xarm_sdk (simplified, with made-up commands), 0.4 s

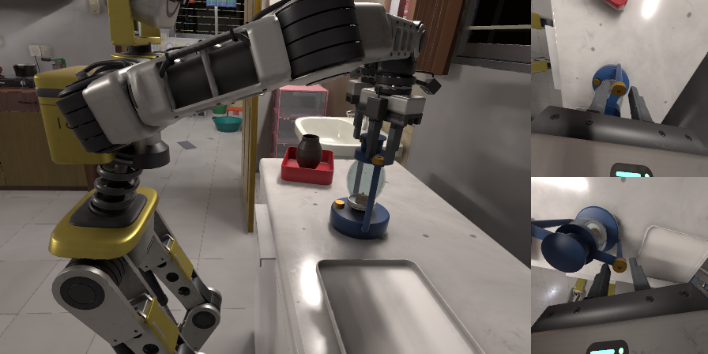R 507 -83 206, 0 0 -100, 45 -89 0, 34. L 533 71 205, 0 0 -100, 100 1 0, 34. Base. Camera 239 -681 412, 7 92 -40, 100 -6 5
right.set_servo_cartesian([507.5, -83.3, 205.8, -179.8, 0.0, 27.0])
right.set_gripper_position(264)
left.set_servo_cartesian([533.3, 71.2, 205.3, 179.8, 0.0, 90.7])
left.set_gripper_position(265)
base.move(0.0, 0.0, 0.0)

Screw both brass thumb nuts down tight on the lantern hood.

right.set_servo_cartesian([507.5, -83.7, 205.2, -179.8, -0.1, 35.7])
right.set_gripper_position(1)
left.set_servo_cartesian([533.0, 70.7, 205.7, 179.9, 0.1, 99.1])
left.set_gripper_position(3)
